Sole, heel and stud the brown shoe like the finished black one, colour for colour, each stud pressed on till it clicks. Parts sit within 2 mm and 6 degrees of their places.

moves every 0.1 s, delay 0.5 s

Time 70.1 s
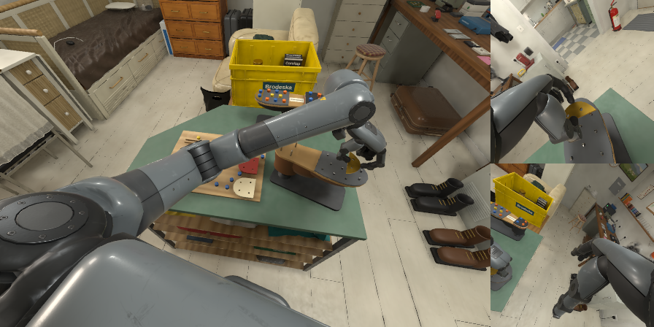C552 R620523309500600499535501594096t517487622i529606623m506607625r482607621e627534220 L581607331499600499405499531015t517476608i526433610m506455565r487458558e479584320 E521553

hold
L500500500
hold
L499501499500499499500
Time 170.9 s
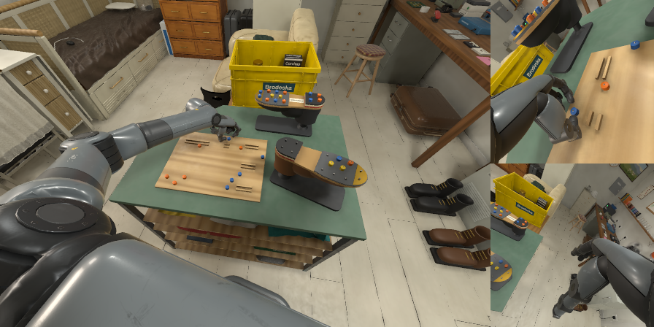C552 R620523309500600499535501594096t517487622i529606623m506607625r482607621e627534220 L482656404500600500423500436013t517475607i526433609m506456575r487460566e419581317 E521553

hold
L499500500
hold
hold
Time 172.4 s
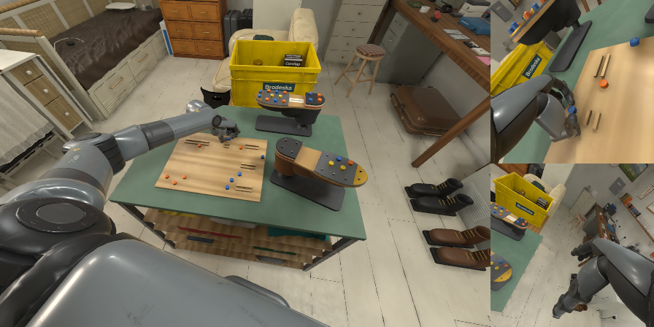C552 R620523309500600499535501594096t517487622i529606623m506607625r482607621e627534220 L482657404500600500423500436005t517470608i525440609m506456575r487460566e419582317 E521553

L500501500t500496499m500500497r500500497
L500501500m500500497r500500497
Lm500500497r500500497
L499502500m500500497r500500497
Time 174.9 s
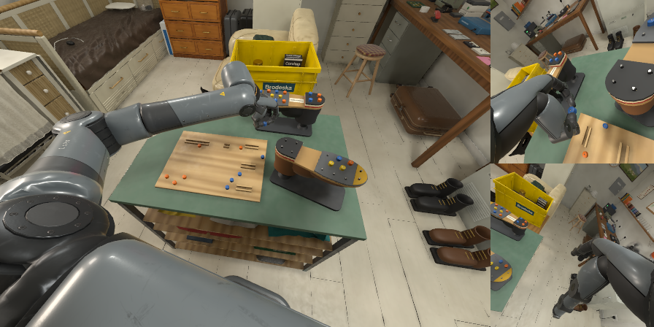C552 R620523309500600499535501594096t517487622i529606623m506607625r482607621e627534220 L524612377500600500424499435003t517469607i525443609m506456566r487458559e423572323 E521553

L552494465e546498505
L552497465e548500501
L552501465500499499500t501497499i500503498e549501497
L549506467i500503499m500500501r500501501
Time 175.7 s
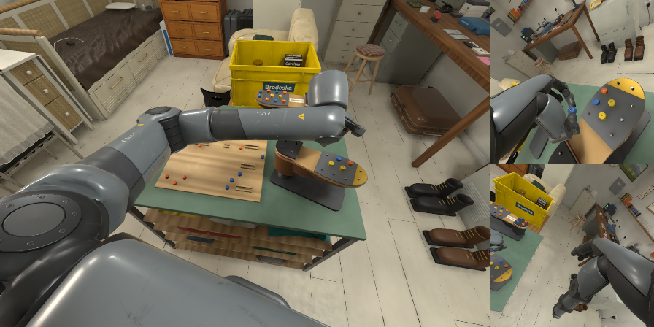C552 R620523309500600499535501594096t517487622i529606623m506607625r482607621e627534220 L570605346500600499425499434003t517469607i525443609m506456566r487458558e462574329 E521553

L506516496i500503498
L502509499500500500500m500500501
L500503500r500500501
hold
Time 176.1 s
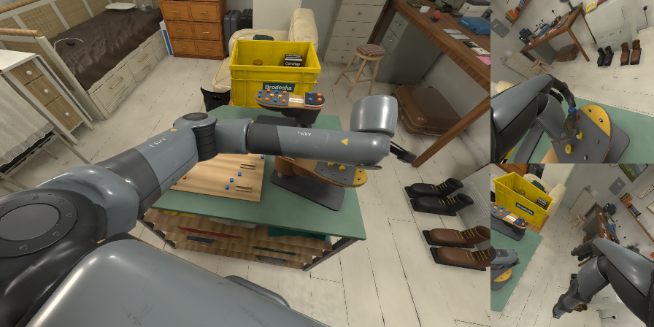C552 R620523309500600499535501594096t517487622i529606623m506607625r482607621e627534220 L586611336499600499425499434003t517469607i525443610m506456567r487459560e477576325 E521553

hold
L500502500
L501504500
L501505500
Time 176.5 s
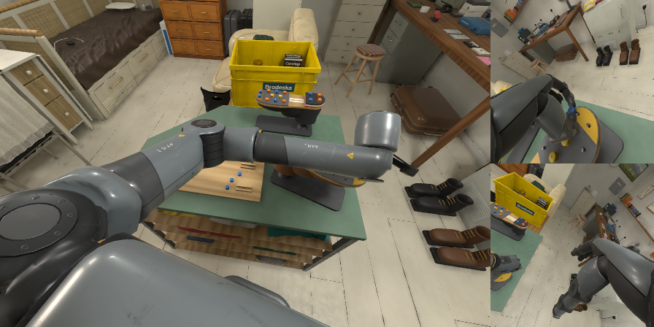C552 R620523309500600499535501594096t517487622i529606623m506607625r482607621e627534220 L588615334499600499425499434003t517469607i525443609m506456568r487459561e479578323 E521553

L500504499
L500504499
L500504500
hold
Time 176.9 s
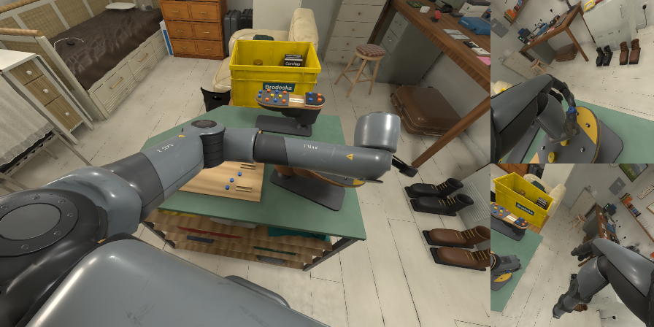C552 R620523309500600499535501594096t517487622i529606623m506607625r482607621e627534220 L588616334500600500425499434003t517469607i525443609m506456568r487459561e479578323 E521553

L499502500
hold
hold
Lt501498500
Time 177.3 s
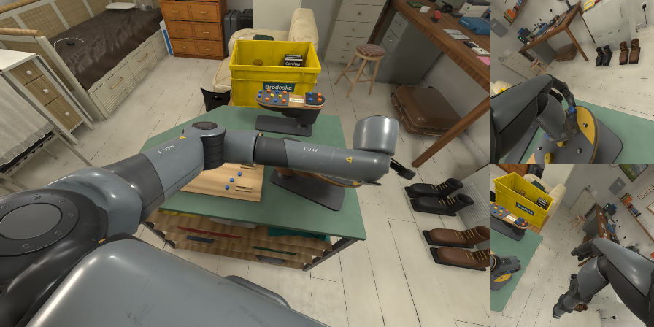C552 R620523309500600499535501594096t517487622i529606623m506607625r482607621e627534220 L588618334500600500425500434003t517469607i525443609m506456568r487459561e479579323 E521553

Lt500499500i500501500
Lt500501500i500499500
Li500498500
Lt500502500i500498500
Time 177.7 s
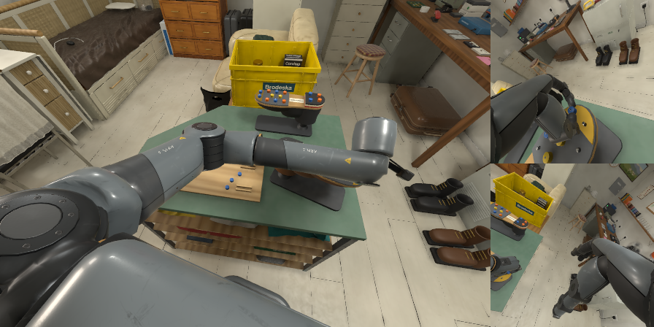C552 R620523309500600499535501594096t517487622i529606623m506607625r482607621e627534220 L588618334500600500425499434003t517469607i525443609m506456568r487459561e479579323 E521553

Lt500502500i500497500
Lt500504500i500497500
Lt500502500i500496500m500500501r500500501
L500499500t500499500m500501504r500501503
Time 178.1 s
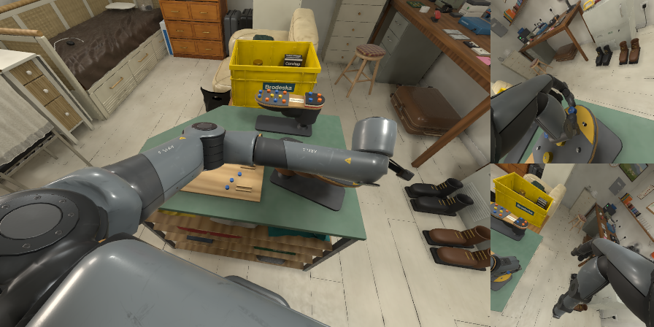C552 R620523309500600499535501594096t517487622i529606623m506607625r482607621e627534220 L588618334500600500425499434005t517470608i525442609m506456568r487459561e479579323 E521553

L500496500t501498500m500501505r500501504
L500492500t501498500r500501504
L500491499m500500503e500493503
L500492499
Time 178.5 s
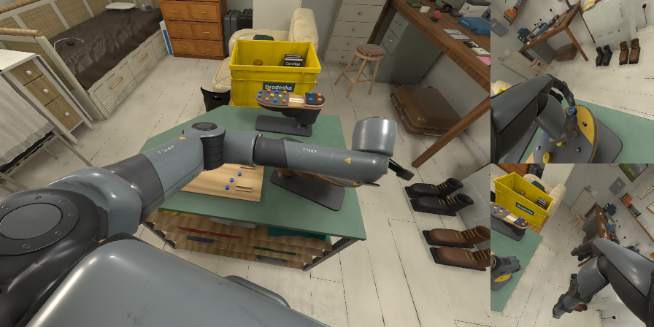C552 R620523309500600499535501594096t517487622i529606623m506607625r482607621e627534220 L588618334500600500425499434010t516473608i525438609m506456569r487459561e479579323 E521553

L499495499r500500501
L499498500
hold
hold
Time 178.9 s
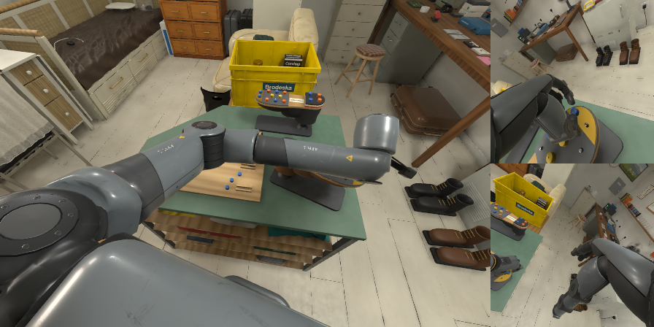C552 R620523309500600499535501594096t517487622i529606623m506607625r482607621e627534220 L588616334500600499425499434008t517471608i525437609m506457574r487460566e479577323 E521553

Lt500498500i500503500
L500501500t500496500i500506500
L500502500t500496500
L500503500t500496500i500506500
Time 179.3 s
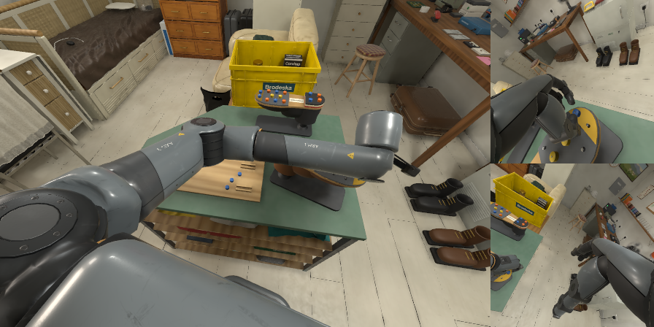C552 R620523309500600499535501594096t517487622i529606623m506607625r482607621e627534220 L588614334500600500425499434008t517471608i525437609m506457575r487460567e479577324 E521553

L499503499i500506500
L499503499t500498500i500506500
L500503500t500497499i500505499
L500504500t500496500
L500506500t500499499i500502499
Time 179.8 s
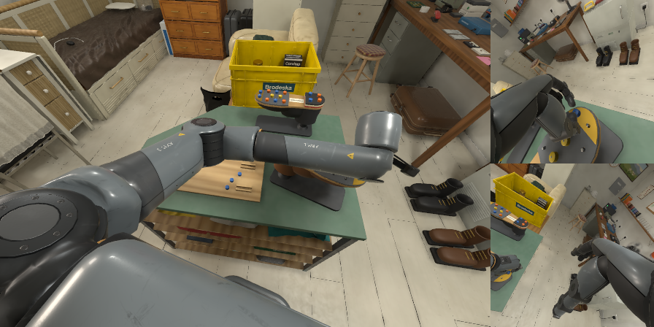C552 R620523309500600499535501594096t517487622i529606623m506607625r482607621e627534220 L588615334500600500425499434001t517467608i525443610m506457575r487460567e479577324 E521553

L500508501t501497498i500503498m500500498r500500498
L500510501m500500497r500500497
L500512501
L500513501m500500497r500500497
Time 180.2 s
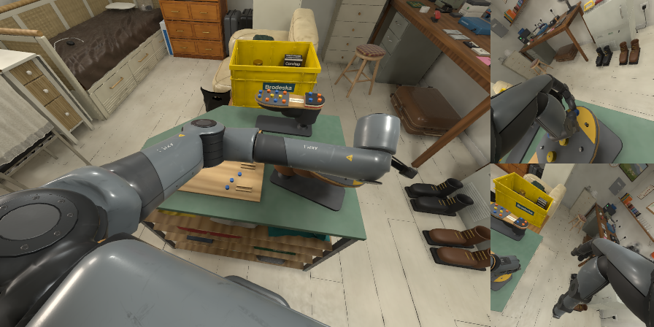C552 R620523309500600499535501594096t517487622i529606623m506607625r482607621e627534220 L588616334500600500425500434000t517465608i524449609m506457575r487460567e479578323 E521553

L500514501
L500516502
L500519502
L502502502500500500500m500500499r500499499
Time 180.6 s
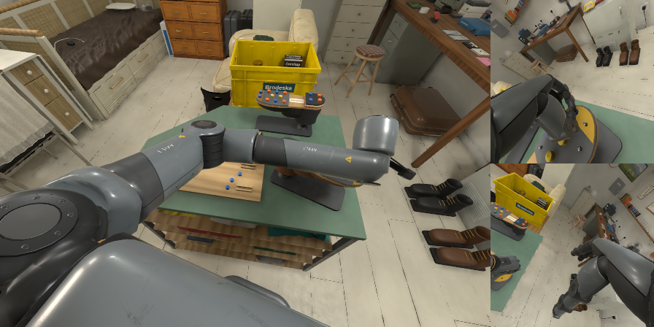C552 R620523309500600499535501594096t517487622i529606623m506607625r482607621e628534220 L589617334500600500425500434000t517465605i524451606m506456572r487460564e479578324 E521553

L501501502499500501500
hold
Li500501500m500500499
L499503500t500497500m500500498r500500499
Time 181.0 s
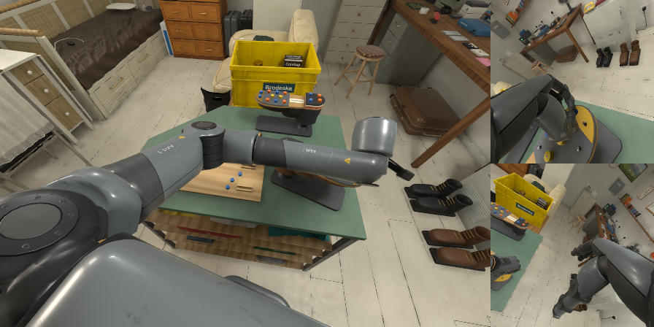C552 R620523309500600499535501594096t517487622i529606623m506607625r482607621e628534221 L589618335501600500425501434000t517465604i524452605m506456570r487460562e479579324 E521553

Lt501496500i500502499r500499498
Li500503499m500499498
L498495501500500501500t500498500i500500499m500499500
L496484502t500505502i501491502m500500504r500501503
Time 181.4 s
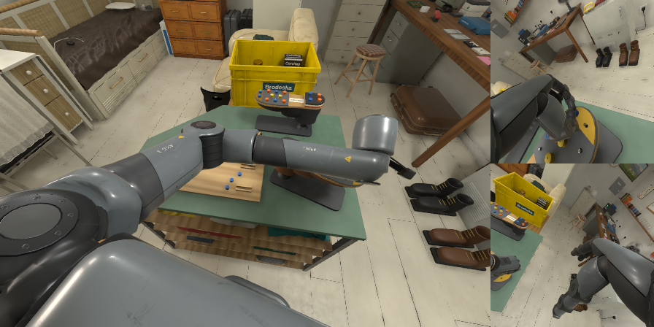C552 R620523309500600499535501594096t517487622i529606623m506607625r482607621e627534220 L588617334501600500425500434000t518463605i524451607m506456569r487459561e479578323 E521553

L486473509t500511503i502483502m500500506r500502506
L472467517t500512502i502484502m500500506r500502507
L460468525500501500500m500500504
L452472531500502501500r500500502e457489513
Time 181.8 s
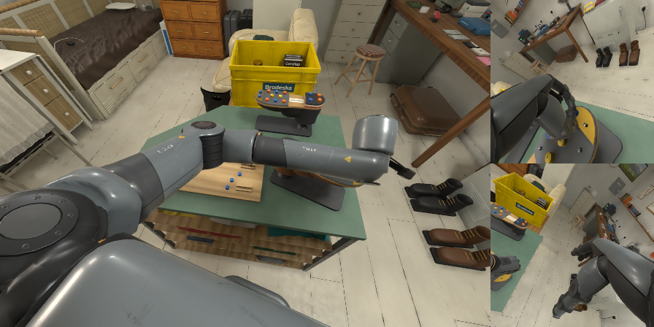C552 R620523309500600499535501594096t517487622i529606623m506607625r482607621e627534220 L588616334500600500425500434000t518463606i524451607m506456567r487458560e479578323 E521553

L448479533500502501500e452490510
L447485533499502501500e450493505
L446493534499503501500e450496500
L445501535500503500500e451498496
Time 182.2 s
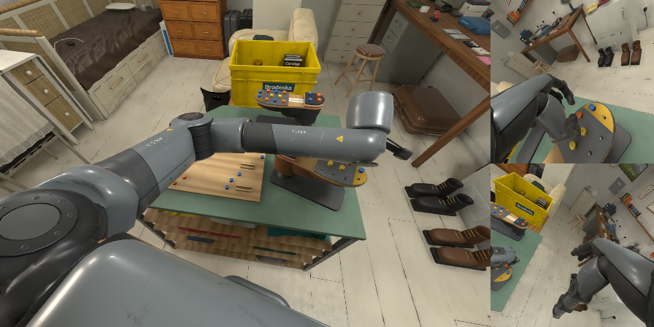C552 R620523309500600499535501594096t517487622i529606623m506607625r482607621e627534220 L577603341500600500425500434012t517474608i526434609m506456574r487460566e469575328 E521553

L447512534500502500500e453500492
L449522533500502501500
L456534529500503501500
L462545524
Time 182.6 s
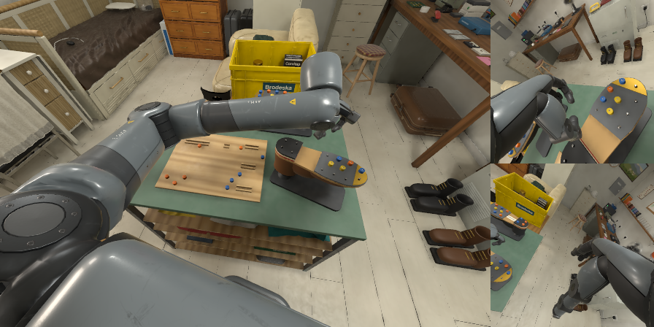C552 R620524309500600499535501594096t517487622i529606623m506607625r482607621e627534219 L553597356500600500422500437013t517475608i526433609m506456575r487460567e447572330 E521553

L470553519500502500500
L477558515500502500500
L483559511501502501500
L489557507501502501500
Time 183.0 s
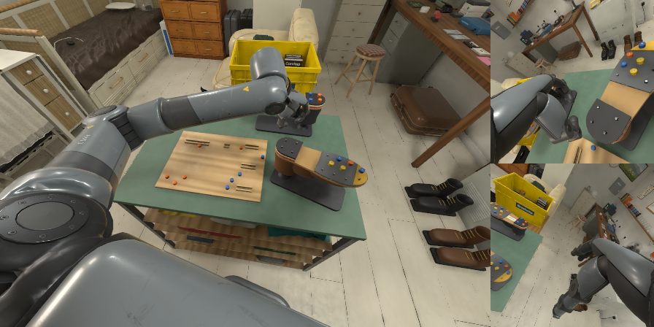C552 R620523309500600499535501594096t517487622i529606623m506607625r482607621e627534220 L532606370499600500420499441013t517475608i526433609m506456575r487460567e428573325 E521553

L494549504
L497542501500501500500
L499532500
L499523501
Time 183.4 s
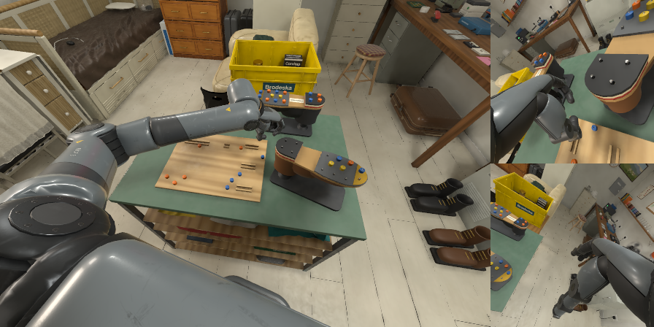C552 R620523309500600499535501594096t517487622i529606623m506607625r482607621e627534220 L520634377499600500417499443013t517475608i526433609m506456575r487460567e422580319 E521553

L499513500
hold
hold
hold
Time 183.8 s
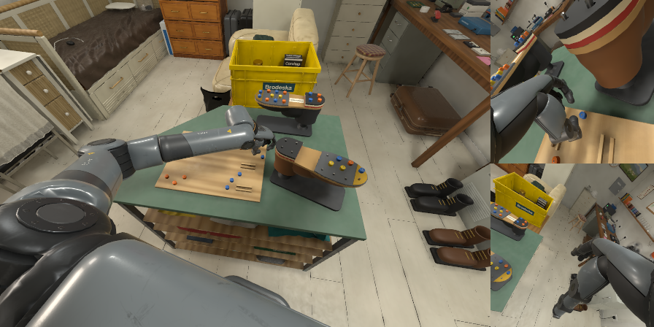C552 R620523309500600499535501594096t517487622i529606623m506607625r482607621e627534220 L519650378499600500417499445013t517475608i526433609m506456575r487460567e424587316 E521553

L500500500
L500501500
L501502500500500499500
L502504500
L501505500500500499500
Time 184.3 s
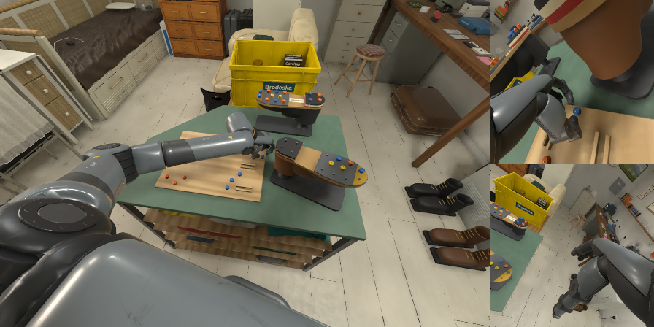C552 R620523309500600499535501594096t517487622i529606623m506607625r482607621e627534220 L518653378499600500417499444013t517475608i526433609m506456575r487460567e425589316 E521553

L500505500
L500505500
L500506500
L500506500
L500506499
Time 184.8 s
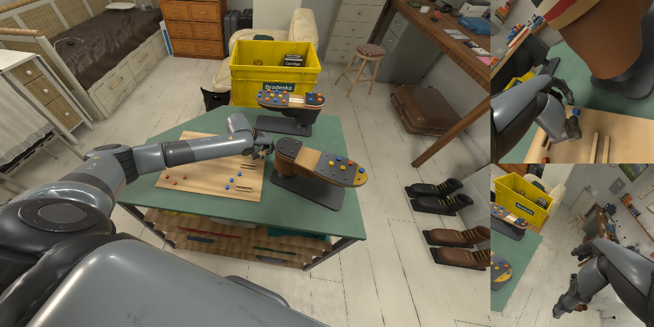C552 R620523309500600499535501594096t517487622i529606623m506607625r482607621e627534220 L519654378500600500417500444013t517475608i526433609m506456575r487460567e426590315 E521553

L500500500
L500499500
hold
hold
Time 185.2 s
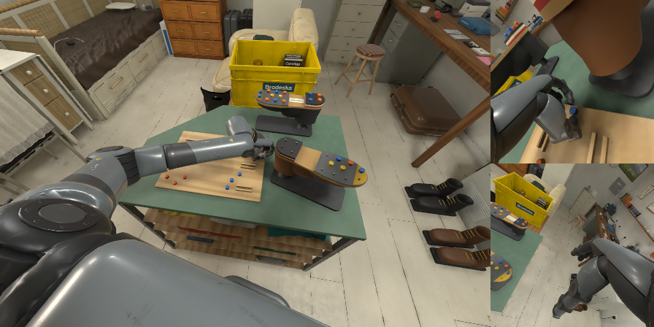C552 R620523309500600499535501594096t517487622i529606623m506607625r482607621e627534220 L519657378500600500417500444014t517475608i526433609m506456575r487460567e426590315 E521553

hold
hold
Lt500495500i500505500
L500500499
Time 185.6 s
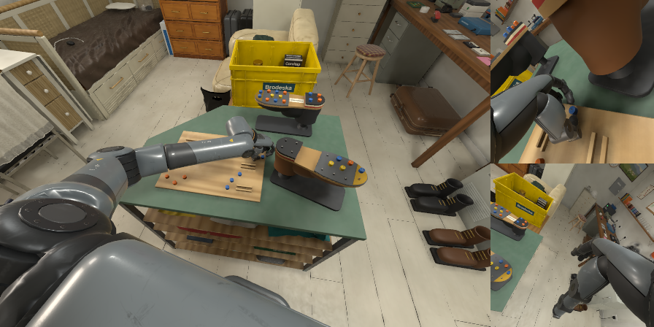C552 R620523309500600499535501594096t517487622i529606623m506607625r482607621e627534219 L519656378500600500417500444013t517475608i526433609m506456575r487460567e426590315 E521553

Li500505500
Lt500498500i500505500
Li500505500
Lt500498500i500505500
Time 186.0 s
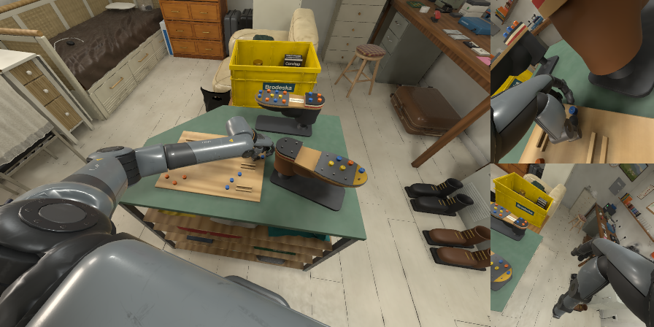C552 R620523309500600499535501594096t517487622i529606623m506607625r482607621e627534220 L519656378500600500417500444012t517474608i526434609m506456575r487460567e426590315 E521553

Lt500502500i500501500
L500501500t500499498i500502498m500500499r500500499
Lt500498498i500503498m500500497r500500497
L500501500
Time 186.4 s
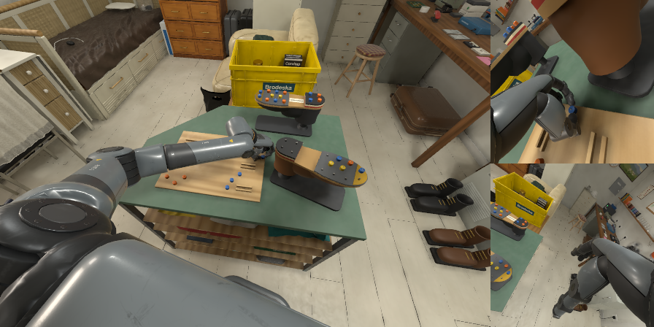C552 R620523309500600499535501594096t517487622i529606623m506607625r482607621e627534220 L519656378500600500417500444005t517470608i525441609m506456575r487460567e426590315 E521553

L500501500t501496499i500503499m500500497r500500497
Li500503499m500500497r500500497
L500502500m500500497r500500497
Li500504499m500500497r500500497
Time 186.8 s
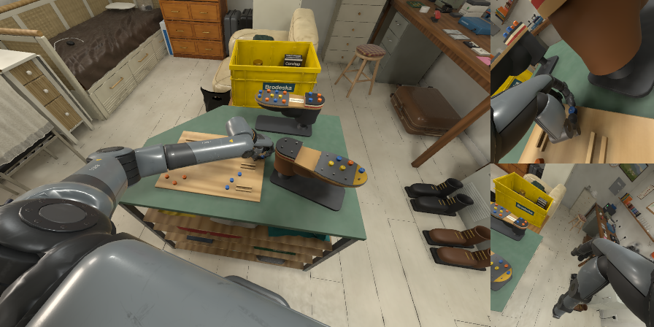C552 R620523309500600499535501594096t517487622i529606623m506607625r482607621e627534220 L519657378500600500417500444004t517470607i525443608m506456574r487460566e426591315 E521553

Lm500500497r500500497
hold
L499501500m500500497r500499498
hold
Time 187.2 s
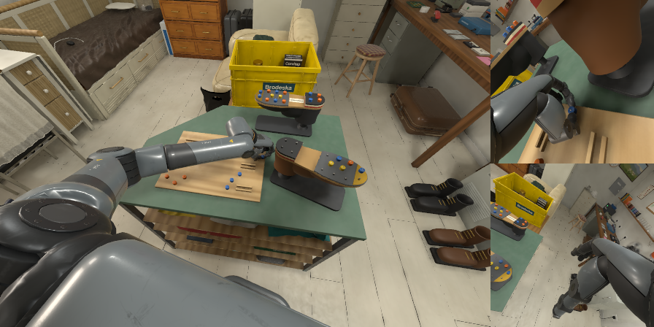C552 R620523309500600499535501594096t517487622i529606623m506607625r482607621e627534220 L519657378500600500417500444003t517469607i525443608m506456570r487460562e426591315 E521553

hold
L500490500
L500478499
L501465499500502500500
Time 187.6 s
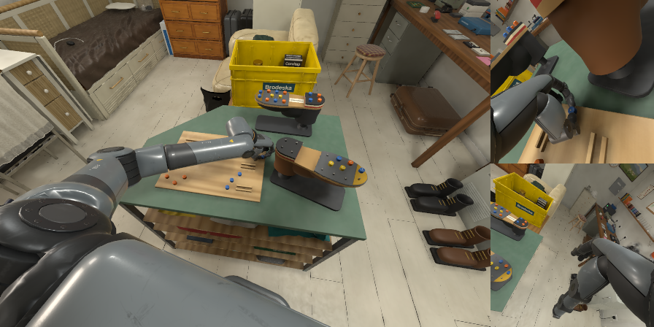C552 R620523309500600499535501594096t517487622i529606623m506607625r482607621e627534220 L519657378500600500417501444003t517470607i525443609m506456566r487460559e426591315 E521553

L502456498500504500500
L505451496500505500500
L507451494500506500500
L510451491500506500500
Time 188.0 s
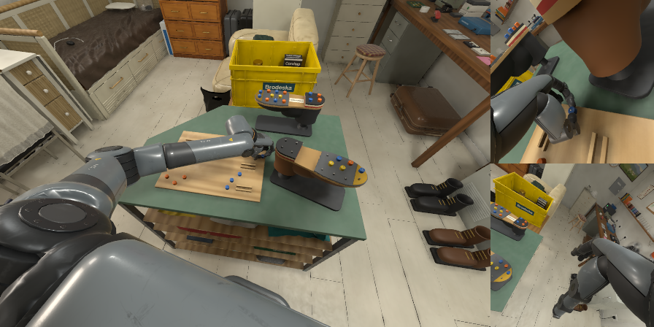C552 R620523309500600499535501594096t517487622i529606623m506607625r482607621e627534219 L519652378500600500417500444003t517470607i525443609m506456565r487459558e425589315 E521553

L513452488499507500500
L516455484499507501500
L520458481500507501500
L524463478500508500500e513485511
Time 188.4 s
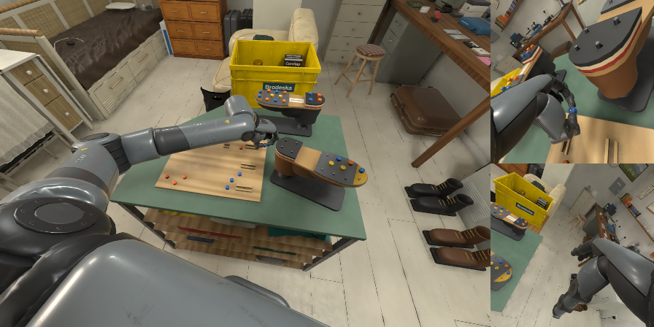C552 R620523309500600499535501594096t517487622i529606623m506607625r482607621e627534220 L521632376500600501413501451003t517470607i525443609m506456565r487459558e422581319 E521553

L527467475499508500500
L530472471499507500500
L533479468500507500500
L535487467500507500500
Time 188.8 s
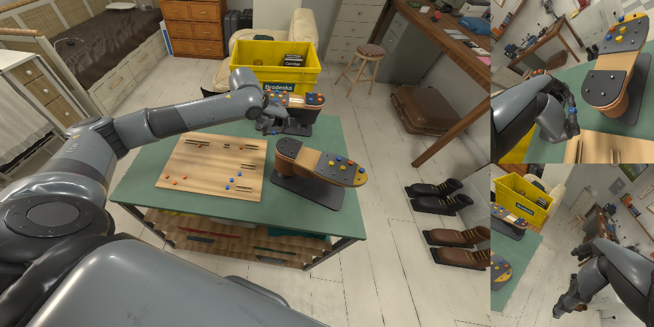C552 R620523309500600499535501594096t517487622i529606623m506607625r482607621e627534220 L528612369500600501408500460003t517470607i525443609m506456565r487459558e424574323 E521553

L536494466499507500500
L536502466500507500500
L535509466500507499500
L532517469500506499500
